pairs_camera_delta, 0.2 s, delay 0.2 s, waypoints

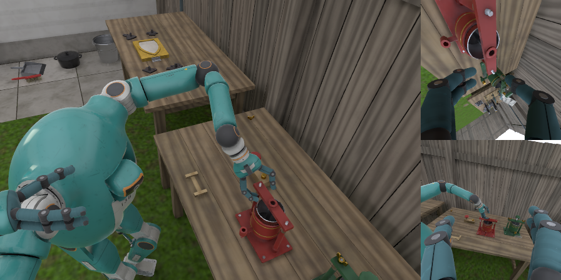R -263 99 538, 87 -23 44, 50 46 -74, 126, tips 0 -75 146, 12 74 147, -12 74 147. L 177 169 941, 53 78 34, 84 -51 -15, 50, tips 0 34 145, 12 -33 147, -12 -34 147. Base. Camera 1794, 5 -72 -70

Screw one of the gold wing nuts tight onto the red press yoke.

R: position x=+0 y=+0 z=+0 rotation rx=+0.0 ry=-0.2 rz=+0.3 | L: position x=+0 y=+0 z=+0 grip=+1 thumb thumb_x=+0 thumb_y=+1 thumb_z=+0 index index_x=+0 index_y=+0 index_z=+0 middle middle_x=+0 middle_y=+0 middle_z=+0 | base forward=-27 left=+69 turn_left=-7.0
